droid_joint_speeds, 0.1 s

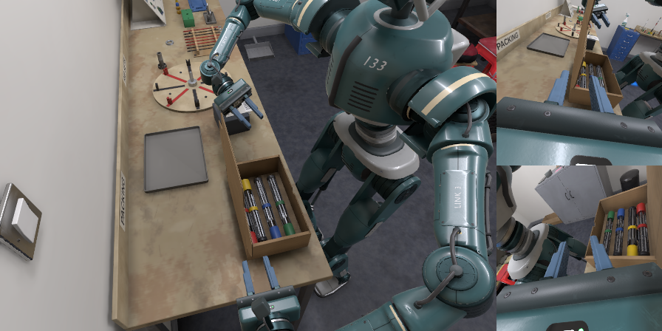R joints 58 74 -82 114 -30 62 -82, 300 -156 207, -29 90 -31, 93 20 -30, 36. L joints 78 51 -107 58 -5 89 -117, 482 248 197, -19 -96 -21, -98 20 1, 34. Torso joints 447. Base. Camera 594 487 849, -25 -59 -77, -91 41 -2

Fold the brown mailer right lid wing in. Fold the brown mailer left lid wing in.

[-0.25, 0.22, 0.16, -0.25, 0.46, -0.19, -0.76, 0.67, 0.00, 0.00, 0.00, 0.00, 0.00, 0.00, 0.00, 0.69, 0.000, 0.000, 0.000, 0.00]
